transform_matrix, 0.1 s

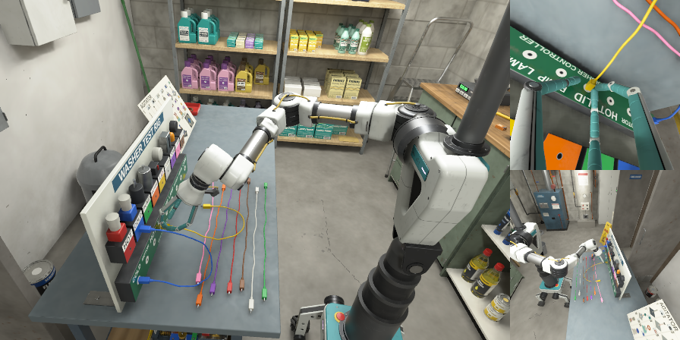R 735 24 89, 51 10 -85, -19 98 0, 21, tips 0 -40 199, 6 4 199, -4 1 198. Base. Camera 395 642 783, 10 -81 -57, -99 -16 6
matrix: -0.838 -0.192 0.511 0.735 -0.164 0.981 0.100 0.024 -0.520 0.000 -0.854 0.089; gripper: 0.021; thumb: 0.000 -0.040 0.199; index: 0.006 0.004 0.199; middle: -0.004 0.001 0.198
base: 0.000 0.000 0.000

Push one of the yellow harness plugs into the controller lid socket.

matrix: -0.831 -0.244 0.500 0.702 -0.207 0.970 0.128 0.004 -0.517 0.003 -0.856 0.112; gripper: 0.017; index: 0.003 0.002 0.197; middle: -0.001 0.000 0.197
